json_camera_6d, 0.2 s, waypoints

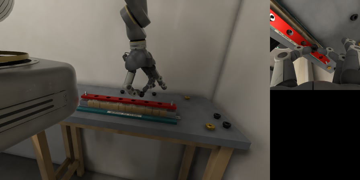R 29 10 515, 10 90 43, 80 -33 50, 17, tips 0 -23 158, 30 94 176, 0 17 160, -30 105 172. Base. Camera 268, 5 -94 -33
{"arm": {"position": [0.029, 0.010, 0.515], "rotation": [-0.586, -0.300, 0.753, 0.805, -0.326, 0.496], "gripper": 0.017, "thumb": [0.000, -0.023, 0.158], "index": [0.030, 0.094, 0.176], "middle": [0.000, 0.017, 0.160], "ring": [-0.030, 0.105, 0.172]}, "base": [0.000, 0.000, 0.000]}

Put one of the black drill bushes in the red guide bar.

{"arm": {"position": [0.003, 0.012, 0.502], "rotation": [-0.586, -0.299, 0.753, 0.804, -0.328, 0.496], "gripper": 0.003, "thumb": [0.000, -0.018, 0.155], "index": [0.030, 0.095, 0.176], "middle": [0.000, 0.010, 0.156], "ring": [-0.030, 0.108, 0.170]}, "base": [0.000, 0.000, 0.000]}
